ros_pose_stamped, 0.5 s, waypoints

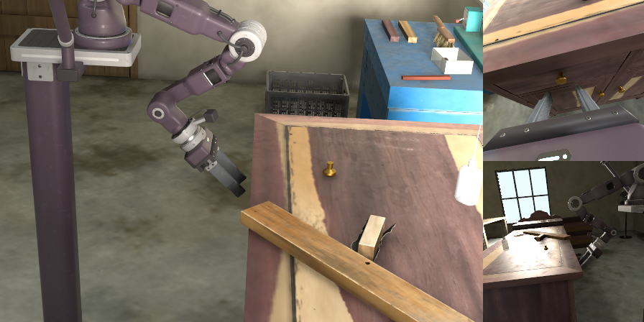R 422 -30 665, 71 0 -71, 0 -100 -1, 55. Camera 450 -1676 1517, -1 90 -43, 100 3 4
pose: {position: {x: 0.4218, y: -0.0304, z: 0.6650}, orientation: {x: -0.924, y: 0.002, z: -0.383, w: 0.003}}
gripper: {position: 0.0547}

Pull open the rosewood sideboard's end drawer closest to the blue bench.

pose: {position: {x: 0.4595, y: -0.0300, z: 0.6526}, orientation: {x: -0.922, y: 0.001, z: -0.387, w: 0.001}}
gripper: {position: 0.0496}
